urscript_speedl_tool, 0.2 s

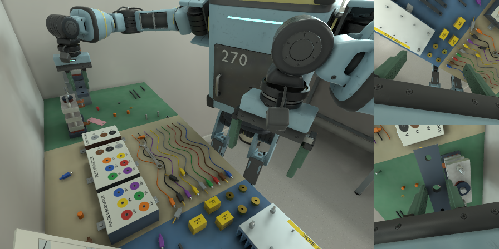R -399 318 700, 0 100 0, -87 0 -50, 36. L 157 261 284, 0 100 0, -78 0 63, 110. Base. Camera 529, 2 56 83, 100 -4 0

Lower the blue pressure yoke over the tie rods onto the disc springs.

speedl(in_tool([-0.169, 0.087, 0.027, 0.03, -0.02, -0.09]), a=5) # right
rq_move(255) # right
speedl(in_tool([0.000, 0.000, 0.000, 0.00, 0.00, 0.00]), a=5) # left
rq_move(0) # left
set_base([0.000, 0.000, 0.00])
